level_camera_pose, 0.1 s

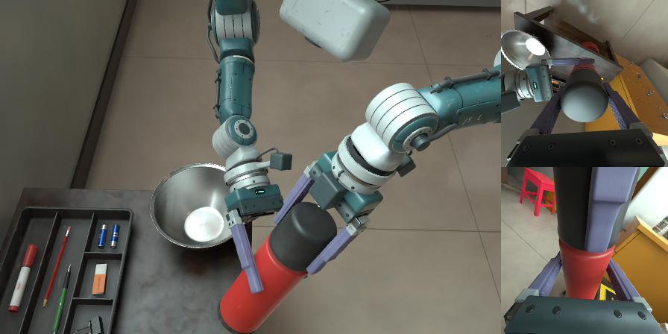R 52 638 273, 30 31 -90, -81 -41 -41, 73. L 76 565 296, -39 90 -16, 51 7 -86, 72. Camera 876, 1 80 60, 100 -2 0
R513659318530531410419459459073 L519641324461590484551507414072

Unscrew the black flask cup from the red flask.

R513659318522527406415458468060 L519641324461591484581525447060
